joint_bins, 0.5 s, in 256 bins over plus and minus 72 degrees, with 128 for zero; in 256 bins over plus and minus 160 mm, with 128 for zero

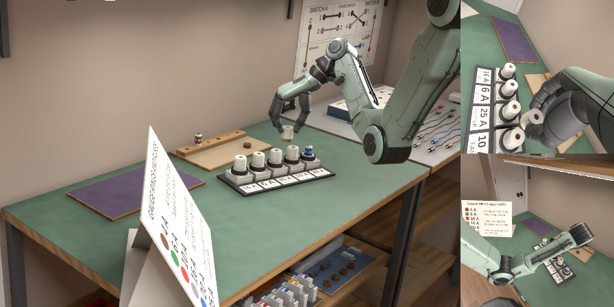R joints 42 18 106 37 -107 -56, 524 -237 143, 1 0 -100, 87 50 1, 25, tips 20 34 148, 31 78 150, 8 78 150, -14 52 67. Torso joints 724. Base. Camera -129 1282 723, 45 -81 -38, -86 -51 8

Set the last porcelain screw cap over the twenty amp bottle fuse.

143 134 114 134 120 104 21 128 128 128 128 128 128 128 128 128 128 128 128 128 128 128 128
